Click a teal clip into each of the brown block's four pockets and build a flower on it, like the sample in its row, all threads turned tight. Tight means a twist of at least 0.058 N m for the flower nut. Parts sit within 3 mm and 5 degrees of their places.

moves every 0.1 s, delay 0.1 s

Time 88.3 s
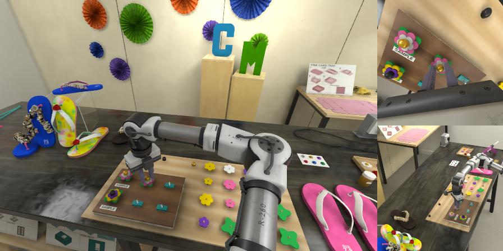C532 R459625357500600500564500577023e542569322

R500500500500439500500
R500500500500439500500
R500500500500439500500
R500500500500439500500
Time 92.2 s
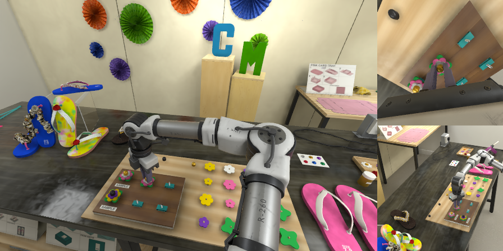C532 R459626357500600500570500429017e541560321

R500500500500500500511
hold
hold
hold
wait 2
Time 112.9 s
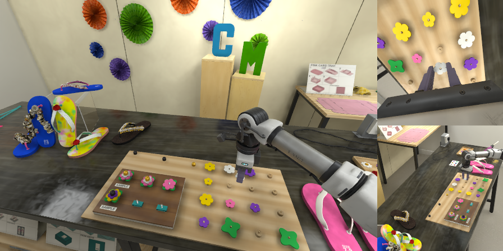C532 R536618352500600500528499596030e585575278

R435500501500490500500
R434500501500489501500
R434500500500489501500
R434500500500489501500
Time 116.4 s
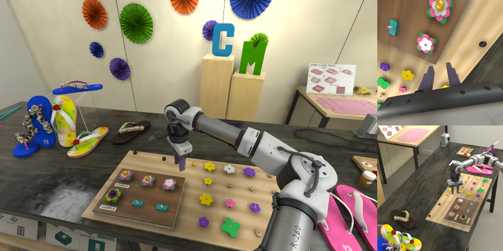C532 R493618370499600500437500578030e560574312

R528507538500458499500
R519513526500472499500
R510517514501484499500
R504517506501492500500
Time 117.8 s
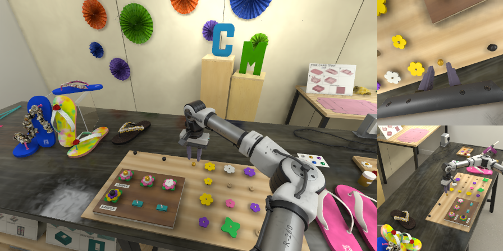C532 R504628385500600500405500533030e558580314

R499519500
R500515500
hold
R500502500
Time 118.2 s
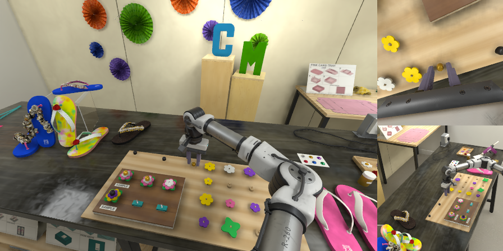C532 R503634385500600500405500533030e559583314

R500500500500500500483
hold
hold
hold
hold
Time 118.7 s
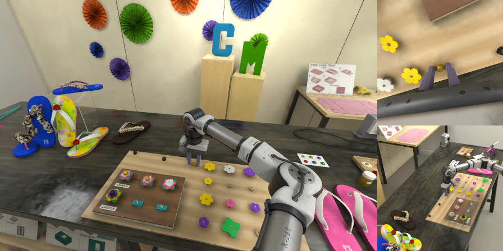C532 R503635385500600500405500533017e559583314

hold
hold
R500500500500500500494
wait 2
R500487500e498497502
R498473498500497500500
R490462487500486500500
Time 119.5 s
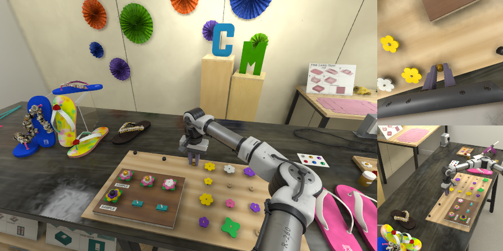C532 R503631384500600500405500532017e558581314

R481460474500472500500
R472472462500458500500
R466488454499449500500e504485495
R464499451499447500500e503488496
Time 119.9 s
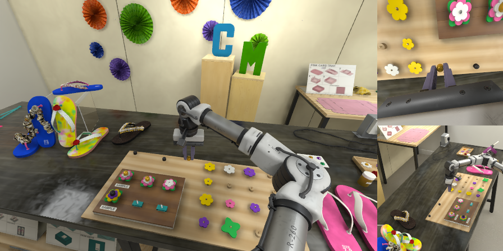C532 R494618373500600501401500487017e560575312

R466501452499449500500
R473503463499460500500
R481505475499473500500
R490508487499485500500
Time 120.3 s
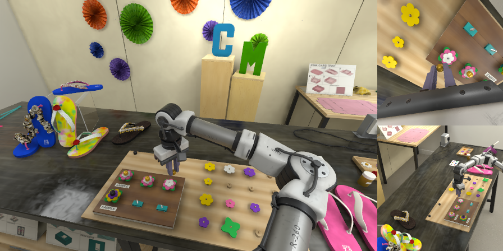C532 R482619356500600501429501430017e559574312

R495510494500493501500
R498509498500497501500
R500506499500499500500
hold
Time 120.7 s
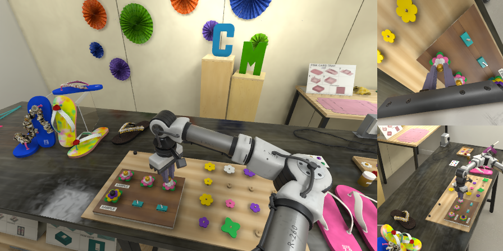C532 R479622353500600500436500423017e559576313

hold
hold
R500502500
R501504500
R501506500
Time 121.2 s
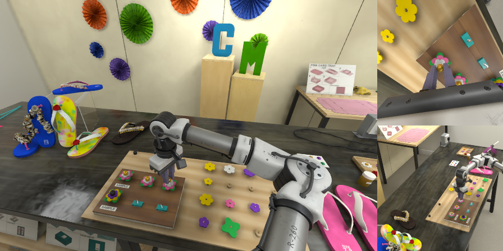C532 R480623353500600500436500423017e559576312

R500506500500504500500
R500504500500524500500
R500501500500546500500
R500500500500558500500
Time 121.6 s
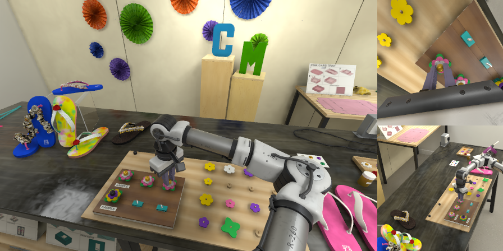C532 R480625353500600500421500439017e560576312

R500500500500561500500
R500500500500561500500
R500500500501560500500
R500501500500560500500e500494499
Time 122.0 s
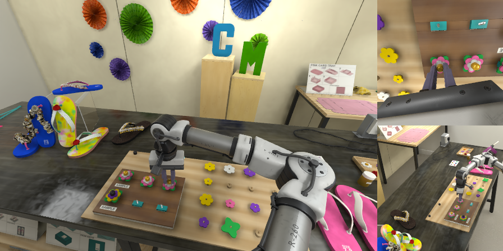C532 R480625353500600500402500522017e560572312

R500501500500561500500
R501501500500561500500
R501501500500561499500
R501501500500560499500
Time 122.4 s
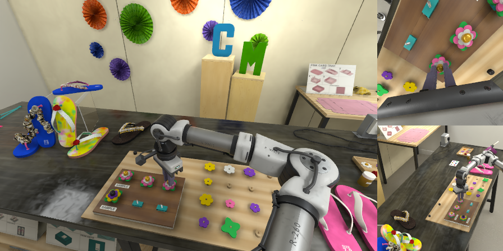C532 R480625353499600500454500589017e560569311

R501501500500560499500
R501501500500561500500
R501501500500561500500
R501501500500561499500
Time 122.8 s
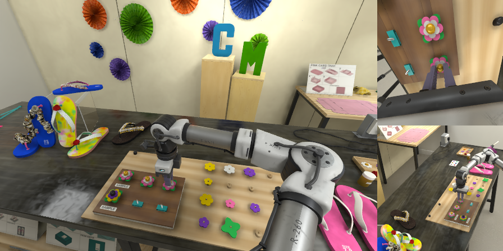C532 R480625353499600500539500592017e559564310

R501501500500561499500e498489498
R501501500500560499500
R501501500500560499500
R501501500500561499500
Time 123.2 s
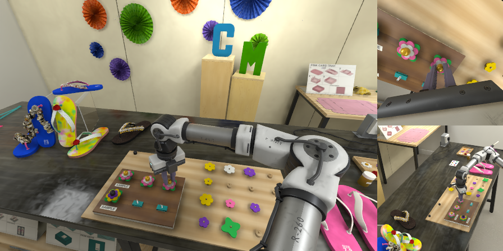C532 R480625353499600500595501530017e558558309

R501501500500561499500
R501501500500561499500e500499500
R501501500500560499500
R501501500500560500500e499497499
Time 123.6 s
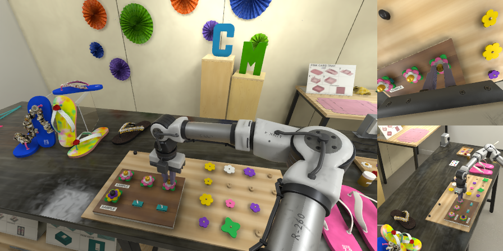C532 R480625353500600500584500446017e558555309

R501501500500561499500e500503501
R501501500500561499500
R501501500500557500500e498494499
R501501500500536500500
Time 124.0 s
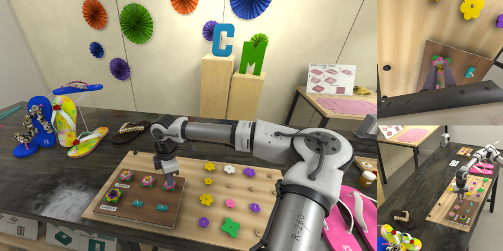C532 R480625353500600500513500401017e557554308

R501501500500514499500
hold
hold
R501501500500500500510
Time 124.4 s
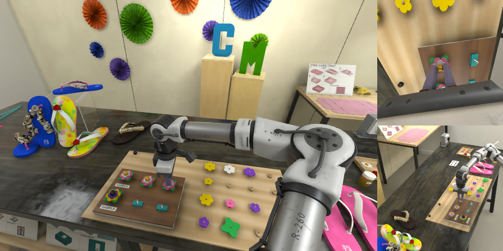C532 R480625353500600500490500400017e557553308

R501501500500500500506
hold
hold
hold
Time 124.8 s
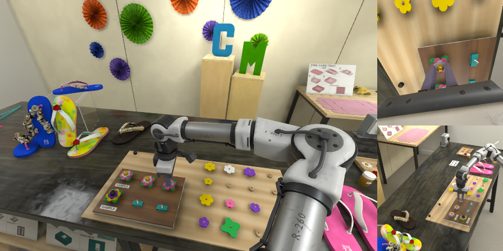C532 R480625353500600500490500401023e557553308

R499500500500499500500
R499499500500495500500
R500500500500475500500
R500500500500453500500
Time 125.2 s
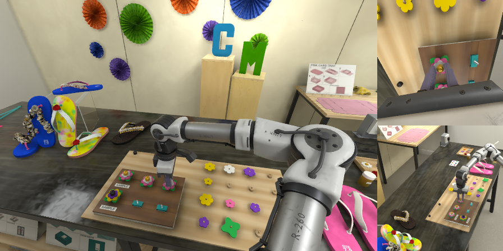C532 R480625353500600500504500400023e557554308

R500500500500441500500
R500500500499439500500
R500500500500439500500e503518504
R499500500500439500500
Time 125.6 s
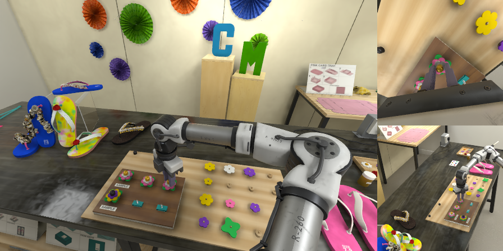C532 R480625353500600500579500438023e559561310

R500500500500439500500
R500500500500439500500
R500501500500439500500
R500501500500439500500
